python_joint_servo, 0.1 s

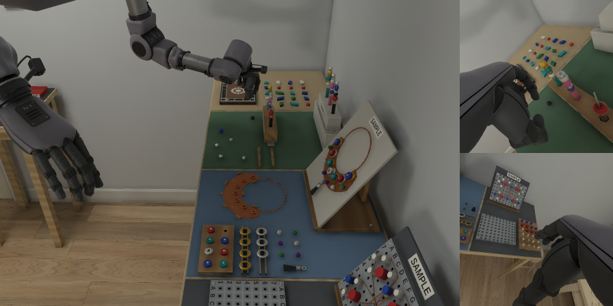R joints -17 71 133 39 -62 46, 430 -399 373, 0 0 -100, 100 0 0, 96, tips 15 -12 123, 26 105 124, 5 106 125, -16 106 122, -40 102 103. L joints -4 10 92 -28 -96 102, 345 444 137, 0 3 -100, 22 -98 -3, 13, tips 16 -27 108, 23 -66 110, 5 -43 74, -11 -40 66, -27 -38 59. Torso joints 783. Base. Camera 942 -742 777, -42 72 -55, 87 49 -1
right.servo_j([-0.303, 1.235, 2.315, 0.674, -1.084, 0.808])
right.gripper.move(0.096)
right.move_thumb(0.015, -0.012, 0.123)
right.move_index(0.026, 0.105, 0.124)
right.move_middle(0.005, 0.106, 0.125)
right.move_ring(-0.016, 0.106, 0.122)
right.move_little(-0.040, 0.102, 0.103)
left.servo_j([-0.079, 0.168, 1.610, -0.493, -1.675, 1.776])
left.gripper.move(0.013)
left.move_thumb(0.016, -0.027, 0.108)
left.move_index(0.023, -0.066, 0.110)
left.move_middle(0.005, -0.043, 0.074)
left.move_ring(-0.011, -0.040, 0.066)
left.move_little(-0.027, -0.038, 0.059)
torso.move(0.783)
base.move(0.000, 0.000, 0.000)

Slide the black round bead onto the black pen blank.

right.servo_j([-0.299, 1.228, 2.315, 0.672, -1.090, 0.803])
left.servo_j([-0.163, 0.232, 1.600, -0.411, -1.649, 1.898])
left.move_thumb(0.015, -0.026, 0.108)
left.move_index(0.022, -0.066, 0.110)
left.move_middle(0.005, -0.043, 0.073)
left.move_ring(-0.011, -0.040, 0.065)
